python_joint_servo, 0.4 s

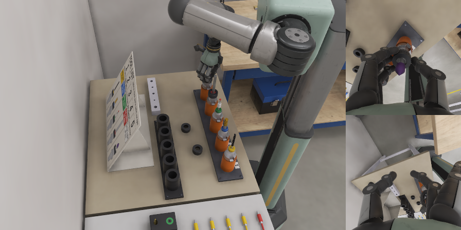R joints 126 69 -128 123 -80 8 -39, 416 -370 1134, 0 1 -100, -100 1 0, 30, tips 0 -24 145, 23 103 129, 0 23 147, -23 99 133. L joints 95 -21 -115 104 -67 -1 -93, 283 -123 998, 3 7 -100, -60 -80 -7, 39, tips 0 26 144, 23 -19 145, 0 -31 147, -23 -17 145. Torso joints 907. Base. Camera 289 984 1951, 9 -66 -74, -99 -15 1
right.servo_j([2.192, 1.204, -2.238, 2.148, -1.389, 0.137, -0.678])
right.gripper.move(0.030)
right.move_thumb(0.000, -0.024, 0.145)
right.move_index(0.023, 0.103, 0.129)
right.move_middle(0.000, 0.023, 0.147)
right.move_ring(-0.023, 0.099, 0.133)
left.servo_j([1.665, -0.372, -2.006, 1.807, -1.168, -0.015, -1.630])
left.gripper.move(0.039)
left.move_thumb(0.000, 0.026, 0.144)
left.move_index(0.023, -0.019, 0.145)
left.move_middle(0.000, -0.031, 0.147)
left.move_ring(-0.023, -0.017, 0.145)
torso.move(0.907)
base.move(0.000, 0.000, 0.000)

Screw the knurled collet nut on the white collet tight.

right.servo_j([2.192, 1.205, -2.237, 2.150, -1.389, 0.137, -0.676])
right.move_index(0.023, 0.102, 0.130)
right.move_middle(0.000, 0.023, 0.146)
right.move_ring(-0.023, 0.103, 0.129)
left.servo_j([1.730, -0.347, -1.924, 1.859, -1.213, 0.038, -1.605])
left.gripper.move(0.060)
left.move_thumb(0.000, 0.039, 0.144)
left.move_index(0.023, -0.036, 0.146)
left.move_middle(0.000, -0.040, 0.146)
left.move_ring(-0.023, -0.038, 0.146)
